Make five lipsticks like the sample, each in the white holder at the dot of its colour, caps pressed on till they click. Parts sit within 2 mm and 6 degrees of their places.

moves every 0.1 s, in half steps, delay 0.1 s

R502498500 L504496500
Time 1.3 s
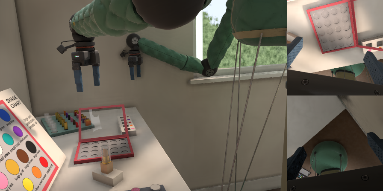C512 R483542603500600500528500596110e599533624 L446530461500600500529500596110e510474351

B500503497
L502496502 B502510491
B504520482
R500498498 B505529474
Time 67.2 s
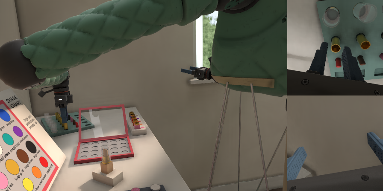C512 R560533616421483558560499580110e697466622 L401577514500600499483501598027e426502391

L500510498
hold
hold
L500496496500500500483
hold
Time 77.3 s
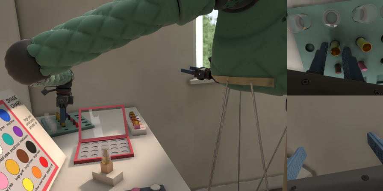C512 R560533616421483558559499580110e698467621 L394579525486599497482500598027e425501404

hold
L500496498
L500486498500500500494
L500472498
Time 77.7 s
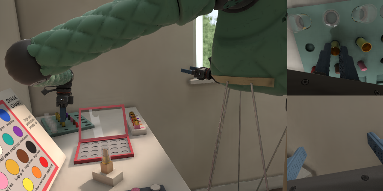C512 R560533617421483558559499580110e698467621 L394579525487599497482500598016e425501404

L500452498
L502438496
L502444496
L500458498e493482509
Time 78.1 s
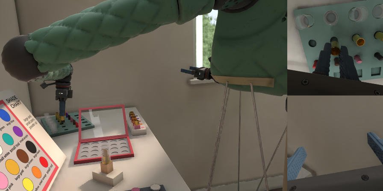C512 R560533617421483558559499580110e697467621 L394570525486599497482500598016e424498403

L498474498
hold
hold
hold
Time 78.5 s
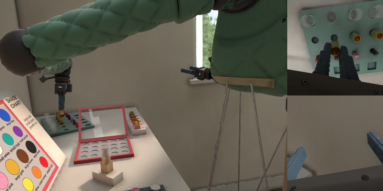C512 R560533617421483558560499580110e697467621 L394564525487599497482501598016e423495402

L515484506
L534472516
L559474529
L582480542
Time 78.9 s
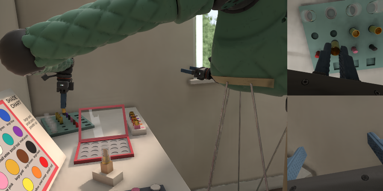C512 R560533616421483558560499580110e697466622 L398562527486599497482500598016e423495403

L591490549e503512555
L589496547e505512559
L595496550e507516561
L593498547e508518563
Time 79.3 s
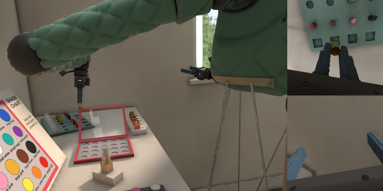C512 R560533617421483558560499580110e697467621 L416559538486599497482501598016e423497413

L591498545e512522564
L594498542e514520564
L598498536e515520560
L601498528e515520556
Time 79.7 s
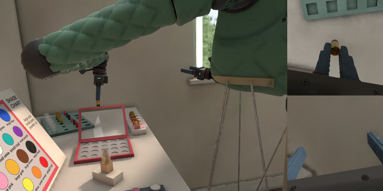C512 R560533617421483558560499580110e697467621 L437559548486599497482501598016e425500425

L603498510e515522544
L602498492e515524530
L591498465e510522503
L582498439e504518480
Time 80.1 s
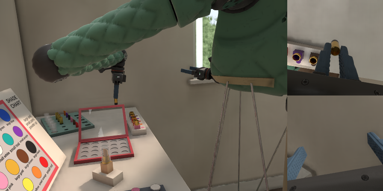C512 R560533617421483558560499580110e697467621 L459560552486599497482500598016e428505433

L564498417e499514458
L548498405e497512441
L536498402e496508433
L532502399e497506427
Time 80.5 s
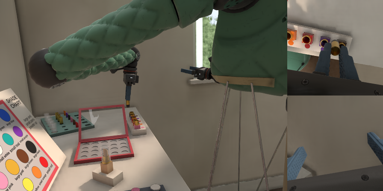C512 R560533616421483558559499580110e698467621 L474559535486599498482500598016e428507423

L532508401e500506430
L529512409e502506434
L520518438
L510522467
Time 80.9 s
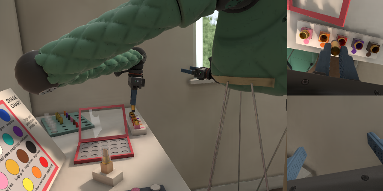C512 R560533616421483558559499580110e698467621 L481561515486599498482500598016e427508406

L504516486
hold
hold
hold
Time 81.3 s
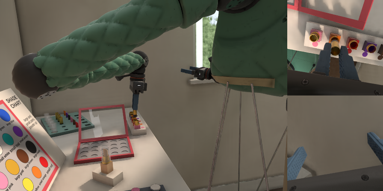C512 R560533617421483558559499580110e697467621 L483565511487599497482501598016e428510403

hold
hold
L500508498
L500518498
L500518498
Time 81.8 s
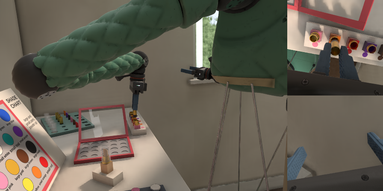C512 R560533616421483558559499580110e697467621 L483566510486599497482501598016e429510402

L500516498
L500516498
L500518496
L500522496
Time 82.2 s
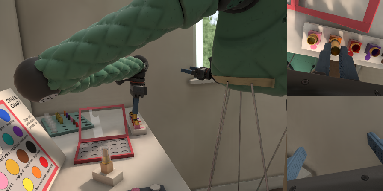C512 R560533617421483558559499580110e697467621 L483570511487599497482501598016e429513402

L500526498
L500522498
L500516498e502502504
L500508498
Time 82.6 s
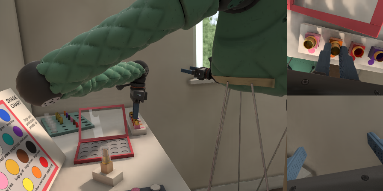C512 R560533617421483558559499580110e697467621 L483576510487599497482501598016e431515401

hold
hold
hold
L500500496500500500515
L500500496500500500511
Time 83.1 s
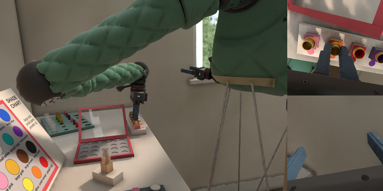C512 R560533617421483558559499580110e698467621 L483577511486599497482501598016e431515401

hold
hold
L500486498
L500468498
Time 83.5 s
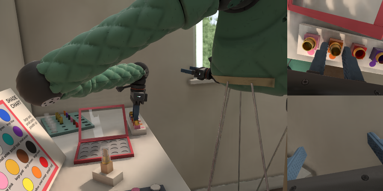C512 R560533617421483558560499580110e698467621 L483577510486599497482501598027e431515401

L498442498
L494418499500500502500e482464514
L479406504500500504500e478454515
L463408508500500504500e479452510
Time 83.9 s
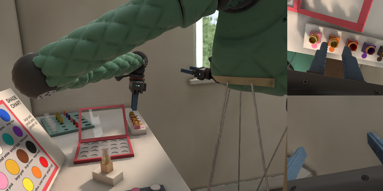C512 R560533617421483558560499580110e698467621 L481562511485599497482500598027e428510402

L442428513e482454502
L419454520500500504500e486460500
L407482523e490472497
L400500524500500504500e494480497
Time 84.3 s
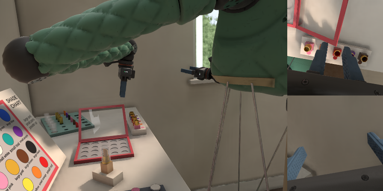C512 R560533616421483558559499580110e698467621 L466549515483598497482500598027e424500402

L400510524500500504500e496486502
L402514524500500504500e497492506
L402520524500500504500e497494510
L404522525502500504500
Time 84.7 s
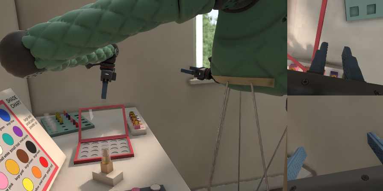C512 R560533617421483558560499580110e698467621 L444552521481598495482501598027e423496401

L402524524501500506500
L404524525
L404524525500500504500e499500528
L405526523500500504500e498498530
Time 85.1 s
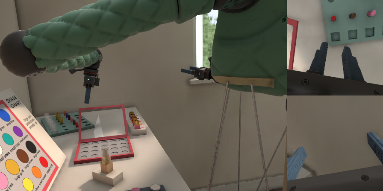C512 R560533617421483558560499580110e697467621 L423558527478597495482501598027e423496403

L406526525501502506500e500502534
L406528525e501506538
L407530523502500504500e503510543
L413532522e503508545
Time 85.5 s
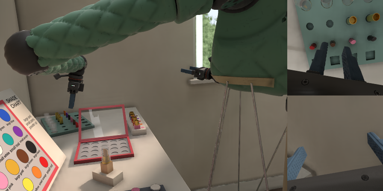C512 R560533617421483558560499580110e697467621 L401565532476597495482501598027e423495409

L433532518
L454530511
L479520504
L494506499
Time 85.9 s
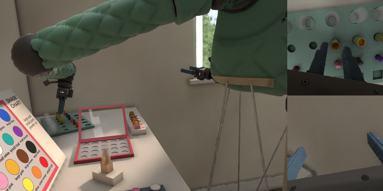C512 R560533617421483558560499580110e697466621 L388572536475597495482501598027e423497415

L500498498
hold
hold
L500512498
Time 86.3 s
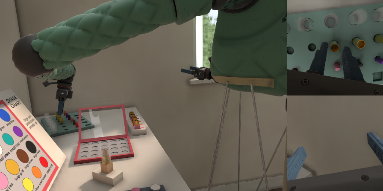C512 R560533616421483558559499580110e697466621 L387573536475597495482500598027e423498415

L500526498
L502526498
L502518498
L502508498
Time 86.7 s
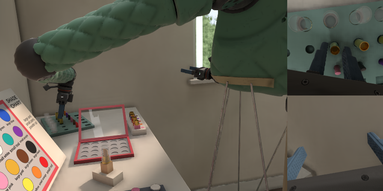C512 R560533617421483558560499580110e697467621 L387578536475597495482500598027e424500416

hold
L500498498
L500498498500500500483
hold
hold
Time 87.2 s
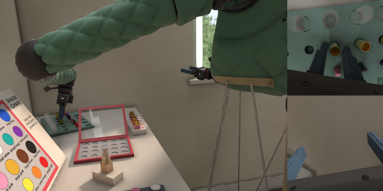C512 R560533617421483558559499580110e697466621 L387579536475597495482500598021e425501416

hold
L500490496
L500478496500500500494
L500460498
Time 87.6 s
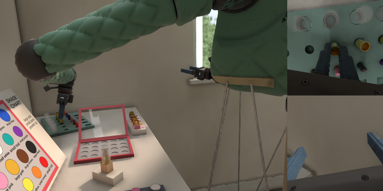C512 R560533617421483558560499580110e697467621 L387578536475597495482500598016e424500416

L500444498e493476507
L500440498e491472507
L500450496
L500468496
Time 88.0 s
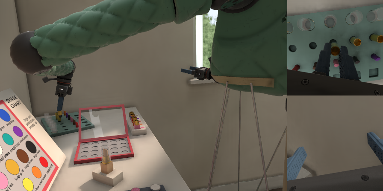C512 R560533617421483558559499580110e697466621 L387567536475597495482500598016e423495415

L500484498
hold
hold
hold
L522496505
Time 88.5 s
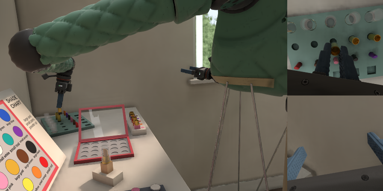C512 R560533617421483558560499580110e697466621 L387564536475597495482500598016e422494415

L545496511
L570494519
L588492525e505508529
L599492528
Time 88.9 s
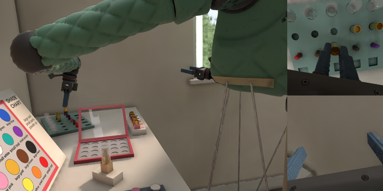C512 R560533617421483558560499580110e697466622 L396564539475597495482500598016e423495416

L599494528
L597494528
L598494526e511516546
L600494524e510512548
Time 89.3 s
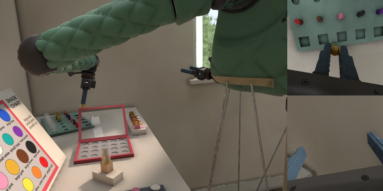C512 R560533617421483558560499580110e697467621 L418563546474597495482500598016e424498422

L598492520e511514546
L603492514e513520542
L600492504e514520536
L600492492e513518530
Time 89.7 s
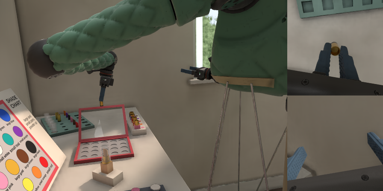C512 R560533617421483558560499580110e697467621 L440562551474597495482500598016e426501430

L598494476e510520517
L594494457e508520501
L582494439e506518487
L565494425e502516468
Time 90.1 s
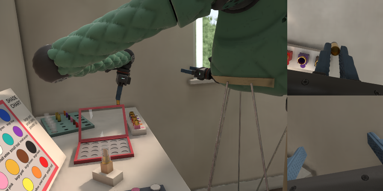C512 R560533617421483558559499580110e697467621 L462561546474597495482500598016e428505432

L556498416e499514458
L552502416e501516456
L548508421e503516458
L533516446
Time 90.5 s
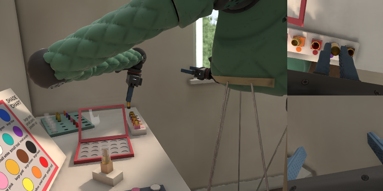C512 R560533616421483558559499580110e698467621 L476560529474597496482500598016e428508422

L516522470
L505516489
hold
hold
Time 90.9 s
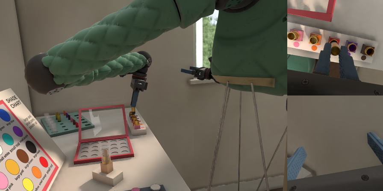C512 R560533617421483558560499580110e698467621 L480564522475597495482500598016e429510417

hold
hold
hold
L500508498
L500518498
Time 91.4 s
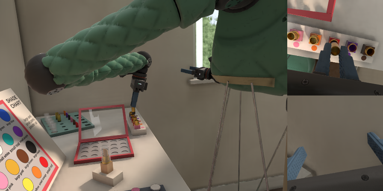C512 R560533616421483558559499580110e698467621 L480564522475597495482500598016e429510417

L500520498
L500516498
L500516498
L500520498
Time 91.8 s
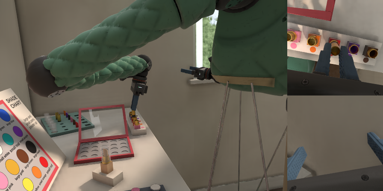C512 R560533617421483558559499580110e698467621 L480569522475597495482501598016e430512417

L500522498e502506504
L500524498
L500520498
L500516496
